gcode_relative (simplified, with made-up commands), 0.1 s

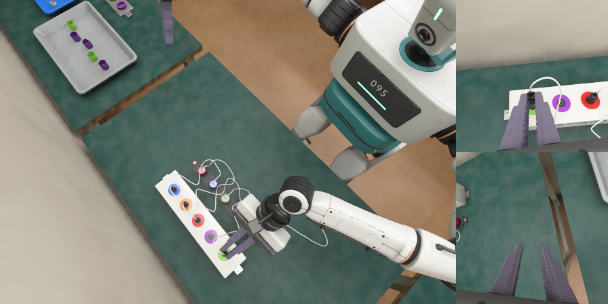R 478 -518 971, 33 30 -89, -21 -90 -38, 30. L 668 110 900, 67 8 -73, 15 -99 4, 11. Base. Camera 639 80 1562, -17 -28 -95, -83 55 -1

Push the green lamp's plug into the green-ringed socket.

T2 G91 G1 X1.4 Y0.8 Z-6.4 A0.4 B-0.5 C-0.6 S0.0
